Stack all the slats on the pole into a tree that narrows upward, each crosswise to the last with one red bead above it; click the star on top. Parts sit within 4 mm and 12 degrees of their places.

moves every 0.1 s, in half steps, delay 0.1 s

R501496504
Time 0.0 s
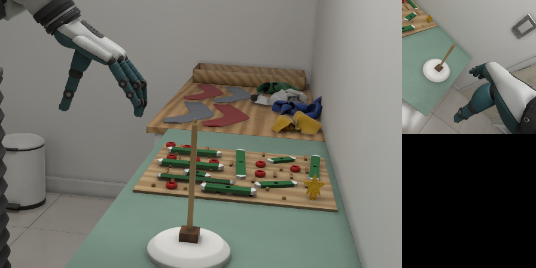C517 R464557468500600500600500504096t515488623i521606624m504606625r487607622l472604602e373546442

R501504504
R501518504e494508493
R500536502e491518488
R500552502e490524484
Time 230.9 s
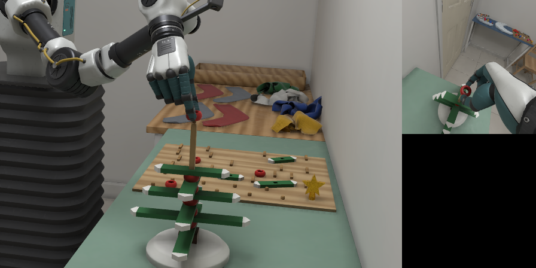C517 R500564493534594496488500401013t516527624i516565626m507545563r490543556l478542551e432561563

R499526502
R499544504
R497562503
R499574502
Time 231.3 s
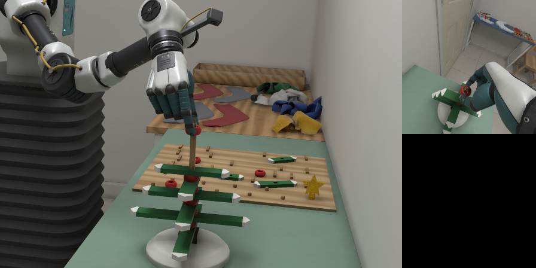C517 R500572493534594496488500401013t517527624i516565626m507545563r490543556l478542551e430564563

R499570502
R499554502
R497530503
R497510503
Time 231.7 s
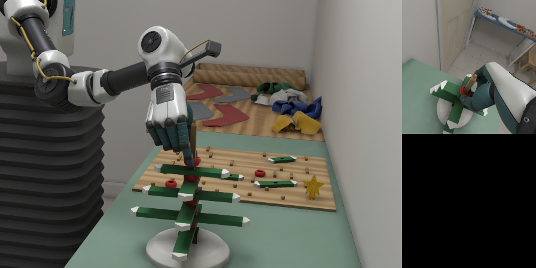C517 R501585493534594496488500401013t517527624i516565626m507545563r490543556l478542551e426570564

hold
R499496502
hold
hold
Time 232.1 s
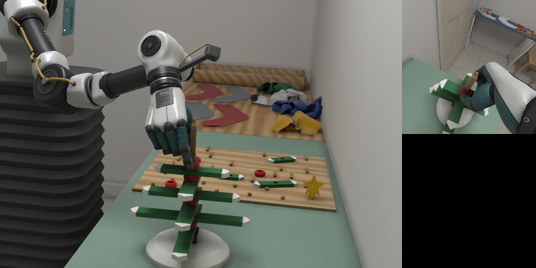C517 R500587493534594496488500401013t517527624i516565626m507545563r490543556l478542551e425571564

hold
Rt501508498i501491497
Rt500501500i500499500
Rt500498500i500502500
Rt500496500i500504500
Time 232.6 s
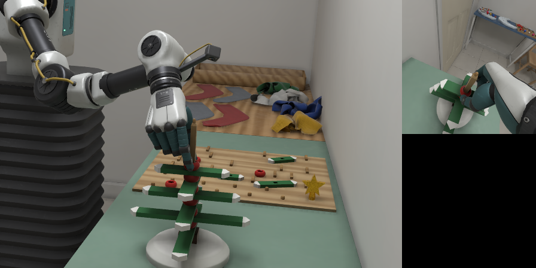C517 R500587493534594496488500401014t517526624i516565626m507545563r490543556l478542551e425571564

Rt500494500i500508500m500499503r500499502l500499501
Rt499494500m500499506r500499504l501498505
Rt499497500i500504500l500499504
Ri499500500m499500506r500499506l501498504
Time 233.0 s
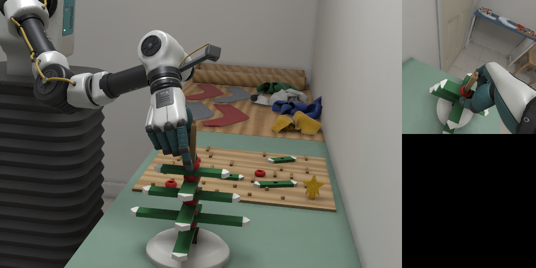C517 R500587493534594496488500401021t517522624i516572626m507545564r490542557l478541551e425571564

Rt499501500m499500505r500499505l500499504
Rm500499505r500499505l501499504
Rm500500502r500500502
Rm500500502r500500501
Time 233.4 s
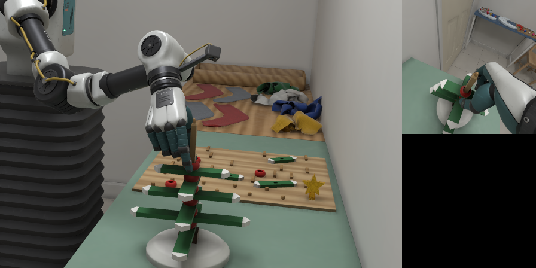C517 R500587493534594496488500401023t515520624i515574626m506544572r490541565l478539558e425571564

R495488503r500500501
R491476504l500500501
R474460504
R454452506
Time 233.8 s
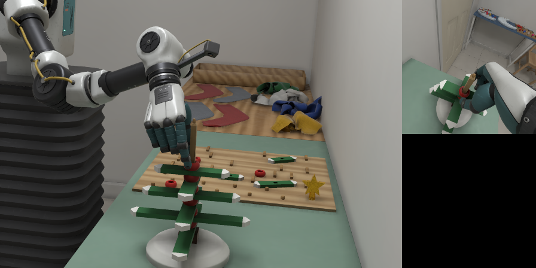C517 R499584493534594496488500401023t515521624i515573626m506544574r490541566l479539559e425571564

R448454514
R459466526500498500500
R486486544500496500500
R511506565500494500500
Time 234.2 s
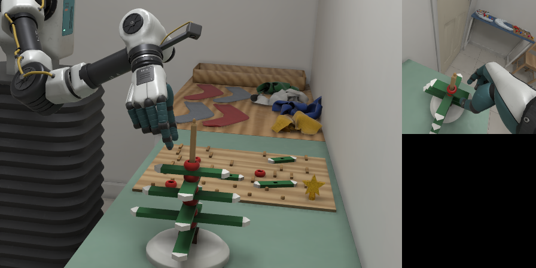C517 R491577496534594496489499401023t515521624i515573626m506544574r490541566l479539560e415570558

R530522585502492500500
R537526598500490500500
R540528604500490500500
R541530606500490500500
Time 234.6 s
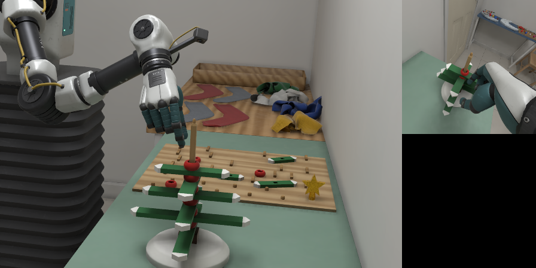C517 R497582514535594498495499400023t515521624i515573626m506544574r490541566l479539560e416577564

R544530601500490500500
R550530599500490498500
R557530596501490498500
R562530592502490500500
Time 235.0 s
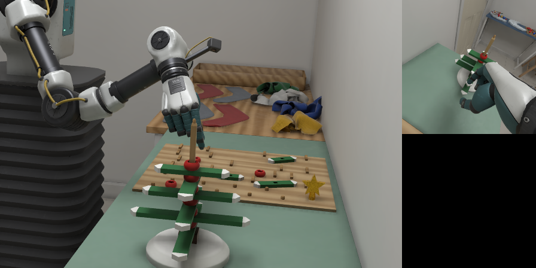C517 R507589534535594500501499400023t515521624i515573626m506544574r490541566l479539560e425587581

R568530589500490500500
R571530584500490498500
R576532579500490498500
R581530574500490498500
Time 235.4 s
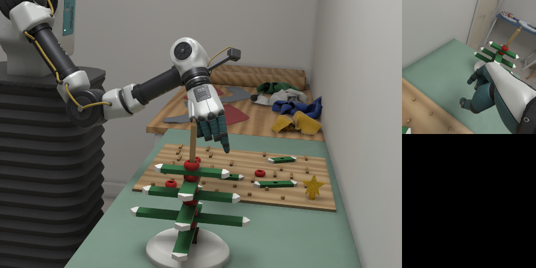C517 R521596551535593503508500400023t515521624i515573626m506544574r490541566l479539560e434589599

R584530571500490498500
R586528568500492498500
R585528565500492498500
R582526563500492498500
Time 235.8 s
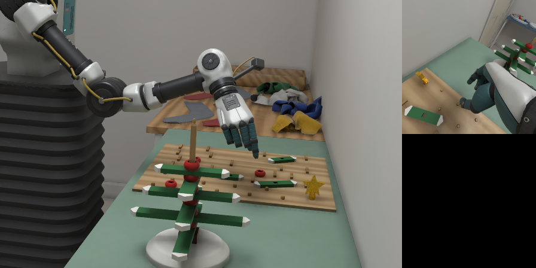C517 R539602566535593505515500401023t515521624i515573626m506544574r490541566l479539560e444585612

R568522554500492498500
R548514538500494498500
R525506521
hold
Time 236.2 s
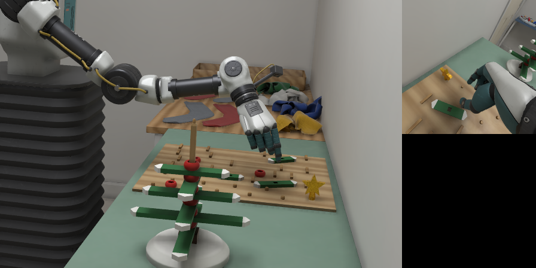C517 R552607575536593506520499402023t515521624i515573626m506544574r490541566l479539560e452576618

hold
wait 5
R498496500
hold
R498496500
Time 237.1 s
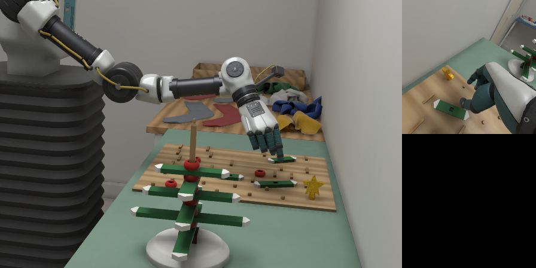C517 R552607575536593507520499402023t515521624i515573626m506544574r490541566l479539560e453575618

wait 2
R501504512i500497499
R506514525502500501500t500505500i500493499m500500499r500500499l500501499
R512528542503498503500t500500501i500499500m500500501r500499500l500501500
R516536552503498505500t500505499i500495499m500500499r500500499l500500499
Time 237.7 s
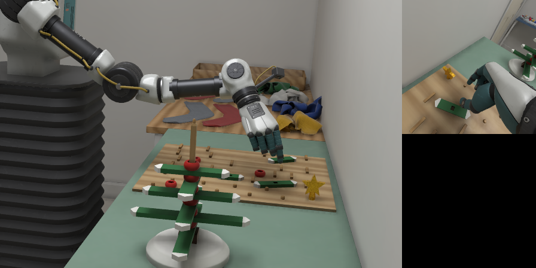C517 R553609577536593507520500402020t515522624i515571625m506544574r490541566l479539560e453575619

R510546543t500499500i500502500m500500501r500500501l501500500
R506550527500500502500r499500500
R500550510r500500501l500500501
R499542504
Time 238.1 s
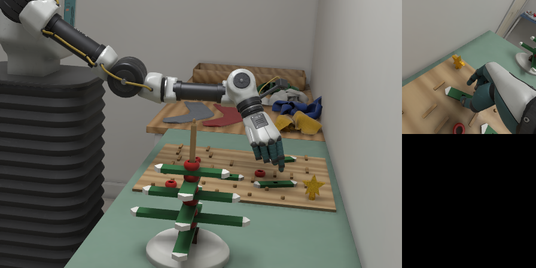C517 R556619585533594509520502402019t515523624i515570625m506544574r490540566l479539559e455572622

R496532501
R496522501
R499508502r500500499
hold
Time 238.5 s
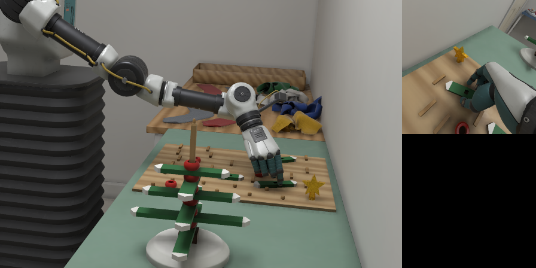C517 R556627586533594509520502402020t515522624i515571625m506544575r490540567l478539560e456571622

hold
hold
Rt500505500i500496500
hold
Rt500505500i500496500
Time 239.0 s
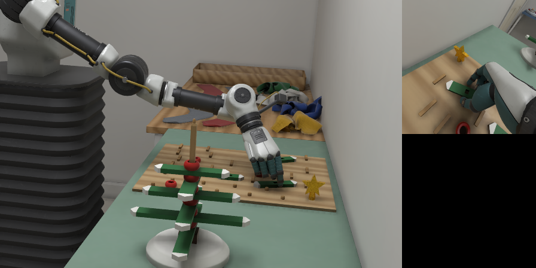C517 R556627586533594509520502402019t515523624i515570625m506544575r490540566l478539560e456571622

Rt500504500i500496500
Rt500504500i500496500
Rt500504500i500496500
Rt500504500i500496500
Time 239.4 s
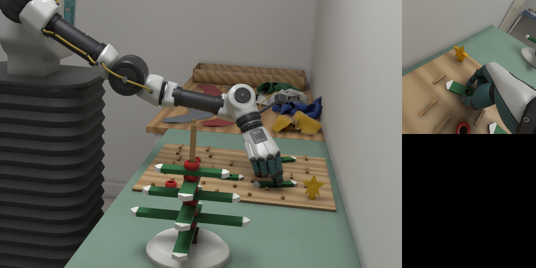C517 R556627586533594509520502402010t515529624i515565625m506544575r490540566l478539560e456571622

Rt500504500i500496500
Rt500505500i499500500
Rt500505500i500501500
Rt499505500
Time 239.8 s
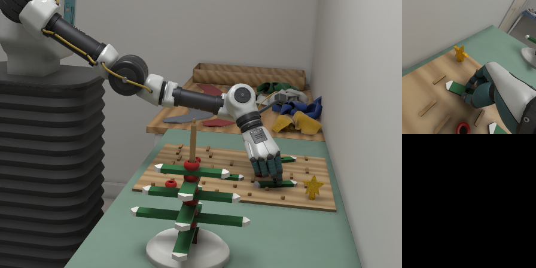C517 R556627586533594509520502402004t516533625i515562626m506544575r490540566l478539560e456571622

Rt499505500
Rt499506500
Rt500505498i501495499m500500499l500500499
Rt500510496i501489497m500500497r500500498l501500498
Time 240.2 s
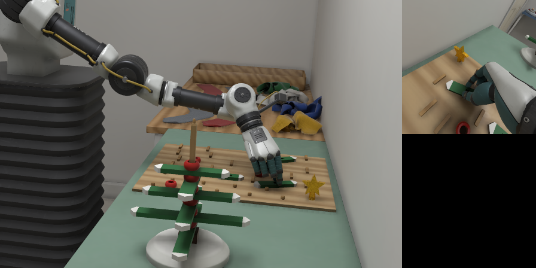C517 R556627586533594509520502402000t516538625i516563626m506544575r490540566l478539560e456571622

Rt501515493i502483494r500500497l501500497
Rm500500497r500500497
Rm500500497r500500497l501500497
Rm500500497r500500497
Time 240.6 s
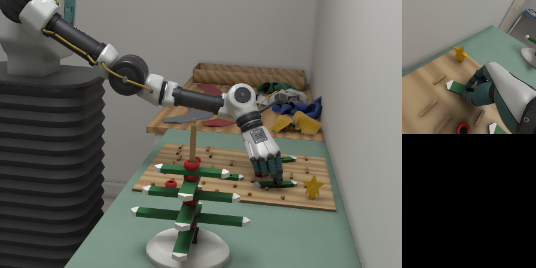C517 R556627586533594509520502402000t515538624i515562625m506544572r490540563l479539557e456571622

Rm500500497r500500497l500500498
Rm500500497r500500497l500500498
hold
R497492503m500500497r500501497l500501498
R497482503
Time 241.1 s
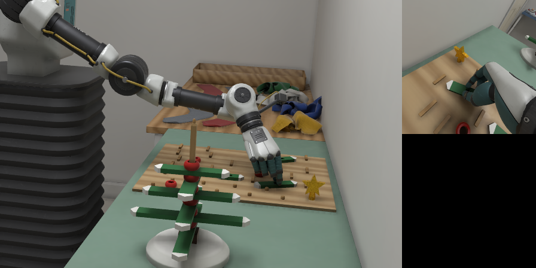C517 R556627586533594509520502402000t515538624i515562625m507544567r491540559l479539554e456571622

R496460501t501514495i502486496m500500497l500501498
R495436497500498500500t501509497i501491497m500500497r499501499
R489424488500492500500t501507498i501493498m500501498l500501499
R480424474500486500500r499502500
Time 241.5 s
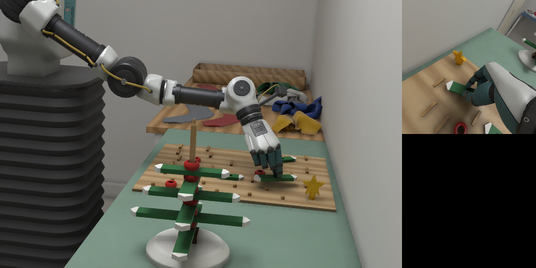C517 R555620585533594509521502402000t515538624i515562625m507544564r490541557l479541552e455573622

R467430456500478500500
R458430442500472500500r500501500
R452426433498468499500
R449424432498466499500
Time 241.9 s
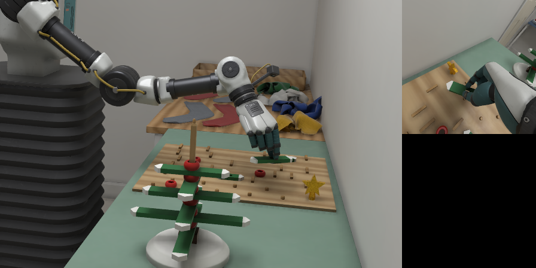C517 R550606577531594514534502406000t515538624i515562625m507545563r490543557l478541551e450579617

R450426434500464500500
R449426432500464500500t501508497i501492497
R451426431500464500500t501507498i501493498
R451426431498466500500m500500501
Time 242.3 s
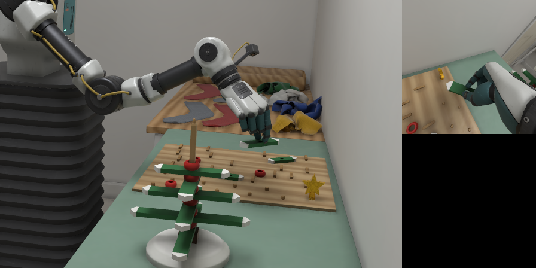C517 R539592563528594520556501417001t515538624i515562625m507545563r490543557l478541551e444581601

R451424431500466500500t501508497i501492498
R450426434500466500500t501507497i501493498
R449424432500464500500t501508497
R450426434500464498500t501507498
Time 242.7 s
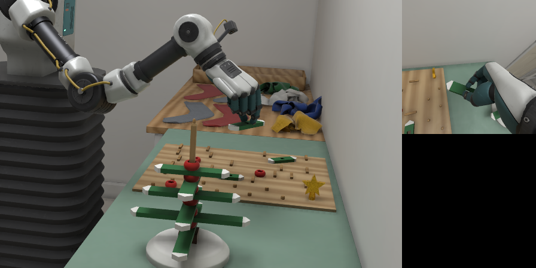C517 R529578549522594526574501433001t515538624i515562625m507545564r490543557l478541551e439576581

R449424432500464498500t501508498i501492498
R452428435502466500500t501507498i501493498m500500499
R455428439502468500500t501508498i501492498
R459438446500472500500t501507498i501493498
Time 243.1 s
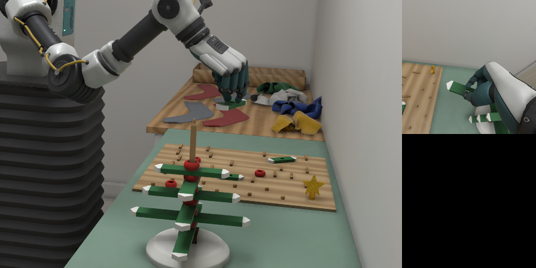C517 R519563534515594530589500454000t515538624i515562625m507545563r490543557l478541551e432563564

R465450457500476498500t501509497i502491497
R477464472500484498500t501507498i501493498
R487478487500492500500m500500501
hold
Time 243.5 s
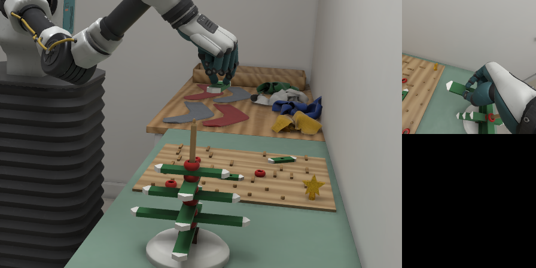C517 R512553525511594533595500470000t515538624i516562625m507545563r490543557l478541551e431552557

hold
hold
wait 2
B499497501
B496492503
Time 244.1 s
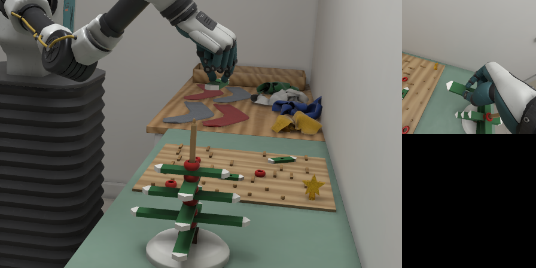C517 R512552524510594533596500471000t515538624i515562625m507545563r490543557l478541551e432551557

B494486506
B491480508
B489475510
B487470512
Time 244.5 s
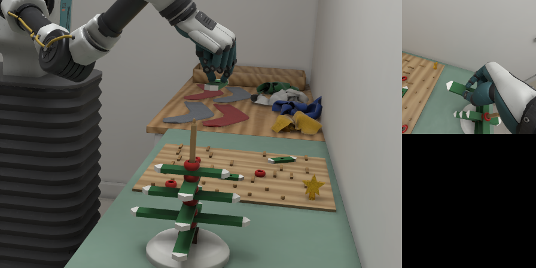C517 R511552521509594533596500472000t515538624i515562625m507545563r490543557l478541551e430551553

B485466514
R499496504 B483462515
B482460516
B482458516
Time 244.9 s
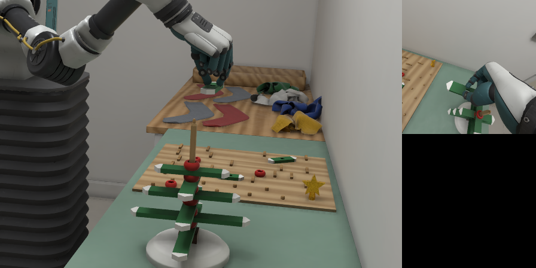C517 R509553514508594533597500476000t515538624i515562625m507545563r490543557l478541551e427551542

B482457517
B481457517
B481457517
B482459516
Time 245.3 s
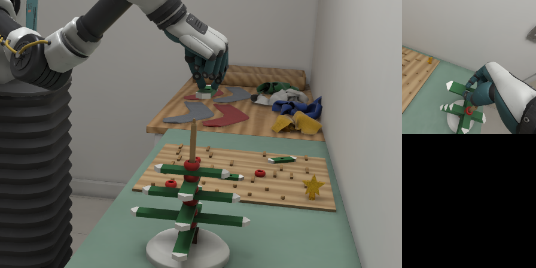C517 R506553503506594534598500481000t515538624i515562625m507545563r490543557l478541551e423551528

B483461516
B484464514
B486468513
B488473511
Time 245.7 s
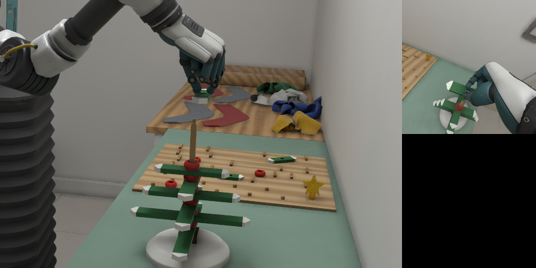C517 R504553494505594534599500485000t515538624i515562625m507545563r490543557l478541551e420551515

B491478509
B493483507
B495489504
B497495502
